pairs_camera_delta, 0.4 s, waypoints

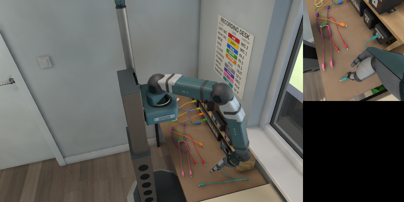R 352 397 1302, -72 63 28, 43 10 90, 11, tips 15 29 125, 15 65 126, 6 43 74. Base. Camera 1219, -9 -79 -60

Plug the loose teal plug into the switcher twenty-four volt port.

position x=+0 y=+7 z=-6 rotation rx=+16.9 ry=-19.1 rz=-11.3 grip=-1 thumb thumb_x=+0 thumb_y=+0 thumb_z=+0 index index_x=-1 index_y=+0 index_z=+0 middle middle_x=+0 middle_y=+0 middle_z=+0 | base forward=+0 left=+0 turn_left=+0.0
